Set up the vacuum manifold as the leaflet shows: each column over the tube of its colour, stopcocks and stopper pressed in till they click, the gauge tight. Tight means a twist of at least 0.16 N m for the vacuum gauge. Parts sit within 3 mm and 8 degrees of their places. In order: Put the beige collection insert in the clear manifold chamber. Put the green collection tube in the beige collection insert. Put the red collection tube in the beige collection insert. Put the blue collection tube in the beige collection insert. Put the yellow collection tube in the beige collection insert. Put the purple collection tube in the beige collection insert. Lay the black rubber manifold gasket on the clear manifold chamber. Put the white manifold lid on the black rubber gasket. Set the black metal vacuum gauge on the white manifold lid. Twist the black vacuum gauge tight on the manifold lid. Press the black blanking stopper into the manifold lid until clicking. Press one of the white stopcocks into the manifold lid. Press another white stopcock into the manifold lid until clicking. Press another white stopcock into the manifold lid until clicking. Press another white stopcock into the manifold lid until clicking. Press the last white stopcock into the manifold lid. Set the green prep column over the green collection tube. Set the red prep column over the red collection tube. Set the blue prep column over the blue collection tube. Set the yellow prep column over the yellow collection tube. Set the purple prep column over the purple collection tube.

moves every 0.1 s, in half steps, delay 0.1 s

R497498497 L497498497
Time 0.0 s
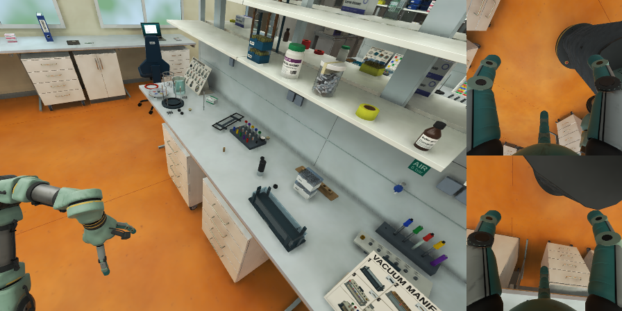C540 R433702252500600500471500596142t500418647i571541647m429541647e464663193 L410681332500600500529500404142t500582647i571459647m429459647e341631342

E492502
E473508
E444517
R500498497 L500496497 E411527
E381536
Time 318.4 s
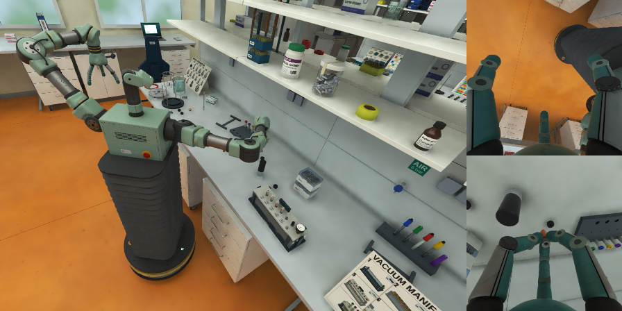C540 R564704506516595526494475597006t500490645i511506646m491506644e527644424 L321632553500600500600500491142t500582647i571459647m429459647e285583493

R533478345496502503500e438480417
R532478342496502503500e438480426
R534478343495500502500e442482436
R534478343495502502500t501521486i469483474m524488483
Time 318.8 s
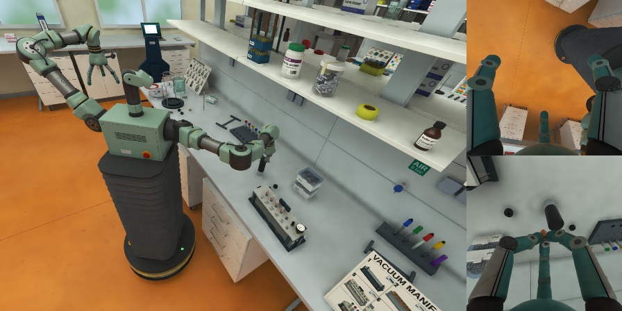C540 R571700479514596524496477597006t500490645i511506646m491506644e516641410 L321632553500600500600500491142t500582647i571459647m429459647e285583493

R533478345
R531478344496502503500t501521486
R531478344t501521486
R531478344496502503500t501521487e475484483
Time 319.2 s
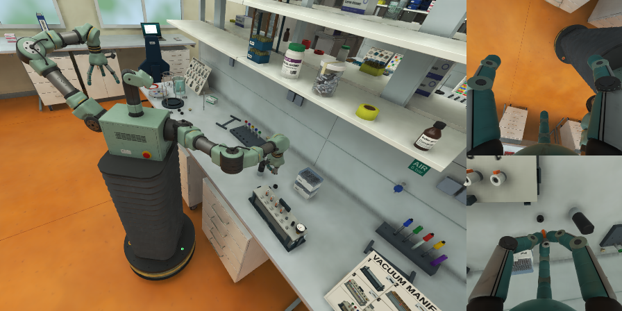C540 R577697451513597522497479598006t500490645i511506646m491506644e508637403 L321632553500600500600500491142t500582647i571459647m429459647e285583493

R532478347496502500500t501521487e486488491
R531480348496502500500t501521487e500492500
R532482353496502500500t501521487e511494510
R530484361t501521487m524489484e523498520
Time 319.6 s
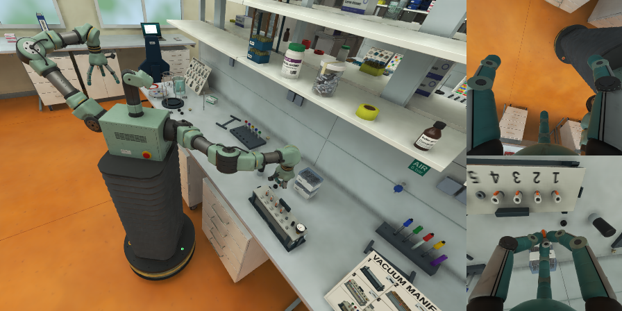C540 R583694424512597520498480598006t500490645i511506646m491506644e507636402 L321632552500600500600500491142t500582647i571459647m429459647e285583493

R527488375495500502500t501521487e537504534
R523494389t501521487
R516506417t501521487
R511522445t501521487
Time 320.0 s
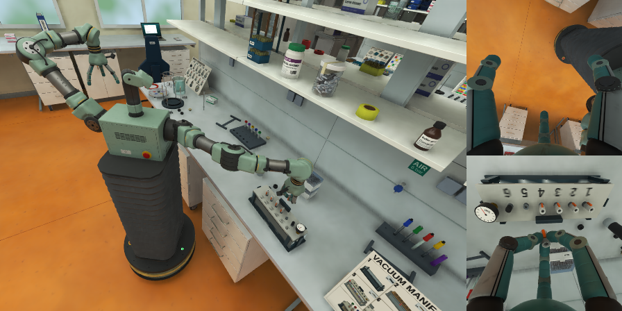C540 R588693403511598518498482598007t500490645i511506646m491506645e514638409 L321632552500600500600500491142t500582647i571459647m429459647e285583493

R505546471498502499500t502521487
R502568487t502521487
R498572495t502521487
R498560499t502521487i469482473
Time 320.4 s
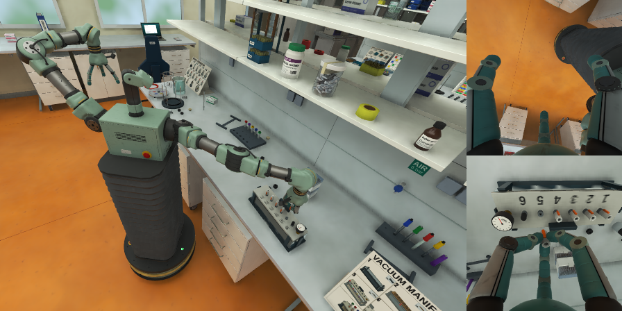C540 R589702397511598518499482598007t500490645i511506646m491506645e516645409 L321632553500600500600500491142t500582647i571459647m429459647e285583493

R498536499t502521487
R497516501t502521487
Rt502521487
Rt502521487
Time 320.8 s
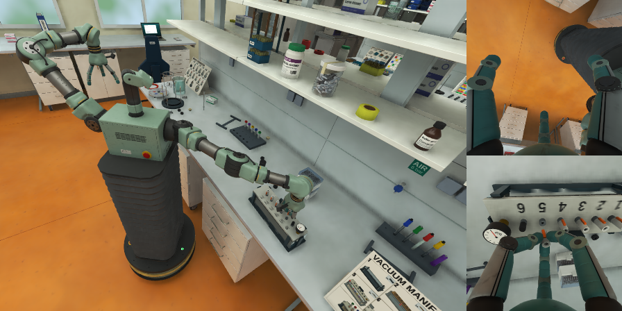C540 R589709397512598517499483598007t500490645i511506646m491506645e515648408 L321632552500600500600500491142t500582647i571459647m429459647e285583493

Rt502521487
Rt502521487
Rt502521487i468483473
Rt502521487
Rt502521487
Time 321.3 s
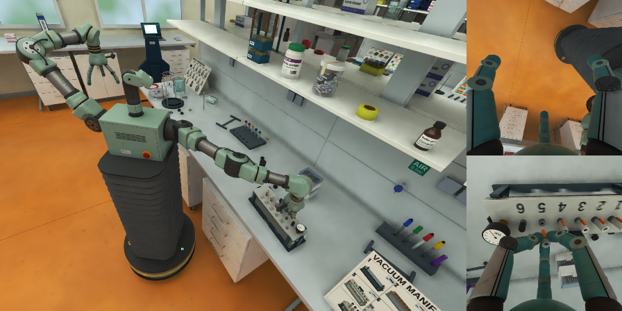C540 R589709397512598517499483599007t500490645i511506646m491506645e515648408 L321632552500600500600500491142t500582647i571459647m429459647e285583493

Rt502520487
Rt502520487
Rt502520487
Rt502520487i468482472m524489484
Rt502520487
R498500499502502501500t502520487
R498502499503508504500t502520487
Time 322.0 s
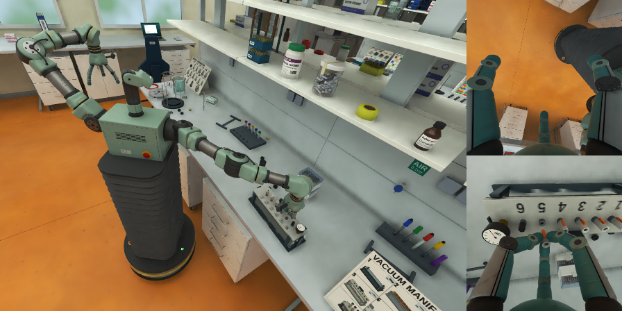C540 R589709397512598517500483598007t500490645i511506646m490506645e515648409 L321632552500600500600500491142t500582647i571459647m429459647e285583493

R498504499505512507500t502520487
R499506497506516510500t502520487
R501506498507514508500t502520488
R500506500505510504500t502520488m523489485
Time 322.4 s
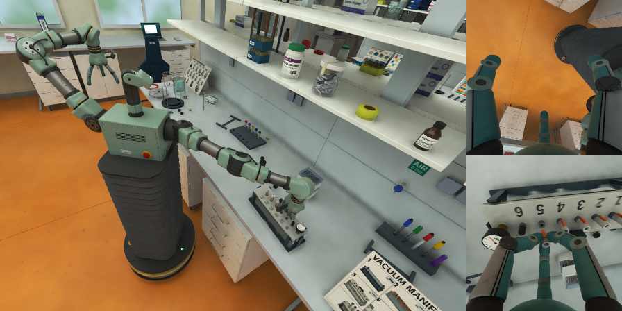C540 R589710397508598520509479597007t500490645i511506646m490506645e520650414 L321632552500600500600500491142t500582647i571459647m429459647e285583493

R498508499t502520488
R496512498t502520488
R496514498t502520488
R496518500t502520487
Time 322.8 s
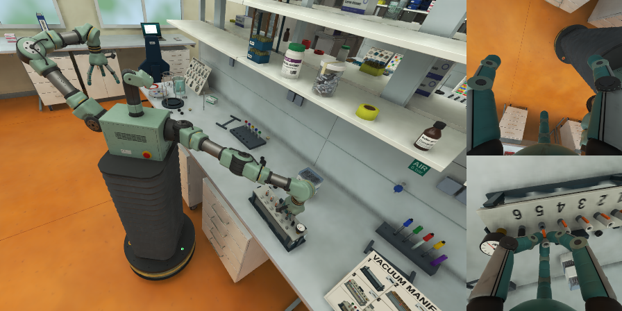C540 R589713397508597521511478597007t500490645i511506646m490506645e521652415 L321632552500600500600500491142t500582647i571459647m429459647e285583493

R497518501t502520487
R498514499t502520488
R498508499t502520488
Rt502520488
